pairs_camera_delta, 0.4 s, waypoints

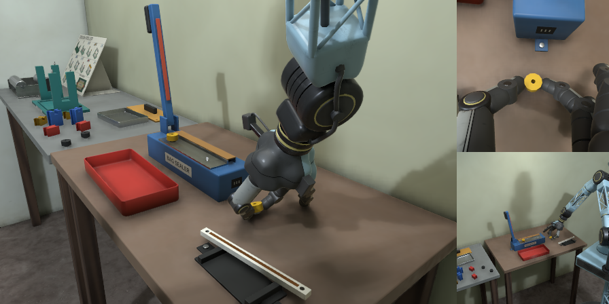R 55 99 660, -23 65 72, 82 -27 51, 22, tips 0 -23 175, 30 99 175, 0 22 177, -30 99 175. Camera 355, 1 -93 -36

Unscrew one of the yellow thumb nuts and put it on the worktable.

position x=+0 y=+4 z=+2 rotation rx=+0.0 ry=+0.0 rz=-0.1 grip=-15 thumb thumb_x=+0 thumb_y=+8 thumb_z=-2 index index_x=+0 index_y=+0 index_z=+0 middle middle_x=+0 middle_y=-12 middle_z=-4 ring ring_x=+0 ring_y=+0 ring_z=+0
